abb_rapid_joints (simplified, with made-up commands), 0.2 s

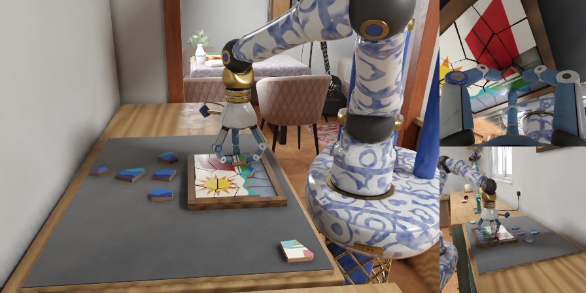R joints -7 44 -100 131 47 68 92, 164 -284 42, 0 2 -100, -85 53 1, 40, tips 0 -30 133, 24 12 132, -25 14 133. Torso joints 469. Base. Camera 941 0 407, -85 -37 -37, -39 92 0
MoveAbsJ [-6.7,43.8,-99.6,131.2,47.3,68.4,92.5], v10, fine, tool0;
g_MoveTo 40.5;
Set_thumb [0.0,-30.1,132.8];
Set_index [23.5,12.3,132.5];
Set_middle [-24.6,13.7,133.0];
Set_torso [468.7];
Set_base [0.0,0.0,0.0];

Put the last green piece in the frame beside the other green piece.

MoveAbsJ [-5.1,43.5,-98.3,130.9,47.4,68.8,92.5], v40, fine, tool0;
g_MoveTo 25.8;
Set_thumb [0.0,-26.2,131.5];
Set_index [14.6,12.2,128.5];
Set_middle [-15.9,8.7,128.4];
